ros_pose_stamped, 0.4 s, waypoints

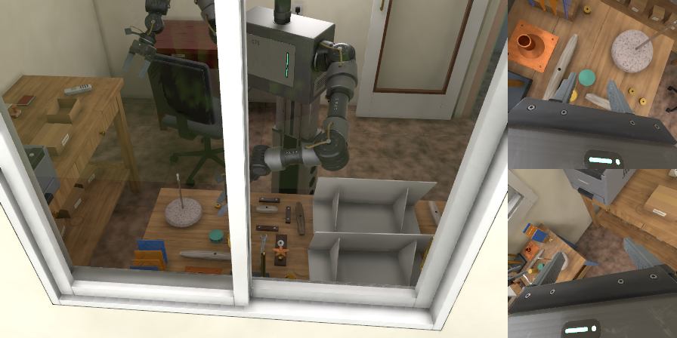R 379 -497 485, 68 -7 -73, -21 -97 -10, 110. L 558 58 166, 35 -41 -84, -76 -65 0, 56. Base. Camera 1458 831 1323, -63 -44 -64, -56 83 -1
right_pose: {position: {x: 0.3791, y: -0.4972, z: 0.4845}, orientation: {x: -0.924, y: 0.114, z: -0.366, w: 0.007}}
right_gripper: {position: 0.1100}
left_pose: {position: {x: 0.5582, y: 0.0581, z: 0.1663}, orientation: {x: 0.871, y: -0.402, z: 0.258, w: 0.118}}
left_gripper: {position: 0.0559}
base: {forward: 0.0000, left: 0.0000, turn_left: 0.000}

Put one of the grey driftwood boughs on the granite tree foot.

right_pose: {position: {x: 0.3792, y: -0.4963, z: 0.4849}, orientation: {x: -0.924, y: 0.114, z: -0.366, w: 0.007}}
left_pose: {position: {x: 0.6339, y: 0.1275, z: 0.1106}, orientation: {x: 0.826, y: -0.486, z: 0.247, w: 0.144}}
left_gripper: {position: 0.0479}
base: {forward: 0.0002, left: 0.0000, turn_left: 0.000}
